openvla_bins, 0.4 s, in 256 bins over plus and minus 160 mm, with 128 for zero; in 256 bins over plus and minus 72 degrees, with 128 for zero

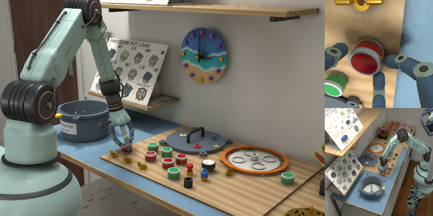R -150 146 1641, 23 94 26, -27 -20 94, 44, tips 0 -54 146, 15 9 147, -15 9 147. Base. Camera 658, 0 -96 -29

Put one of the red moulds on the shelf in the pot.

128 130 129 128 128 128 66 128 134 128 127 127 128 130 127 128 128 128 128
